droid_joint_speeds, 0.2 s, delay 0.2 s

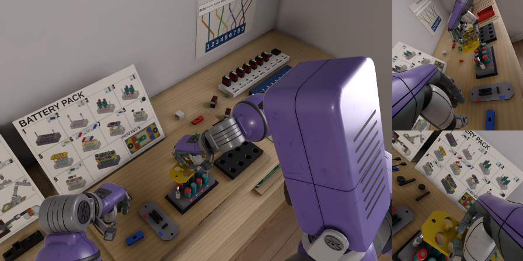R joints 119 36 -86 121 58 -83 76, 491 -36 157, 0 0 -100, 98 18 0, 3, tips 18 33 107, 18 58 108, 6 45 62, -10 43 56. L joints 80 52 -27 108 89 -90 -20, 486 207 184, 0 0 -100, -46 89 0, 19, tips 15 -30 124, 24 -63 125, 6 -64 125, -10 -40 66. Torso joints 412. Base. Camera 108 333 889, 47 -49 -73, -70 -71 3

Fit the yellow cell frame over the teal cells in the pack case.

[-0.12, -0.06, -0.08, 0.02, -0.18, -0.09, 0.25, 1.00, 0.000, 0.000, 0.000, 0.000, 0.000, 0.000, 0.000, 0.000, 0.000, 0.000, 0.000, 0.000, 0.00, 0.00, 0.00, 0.01, 0.00, 0.00, 0.01, 0.80, 0.000, 0.000, 0.000, 0.000, 0.000, 0.000, 0.000, 0.000, 0.000, 0.000, 0.000, 0.000, 0.000, 0.000, 0.000, 0.00]
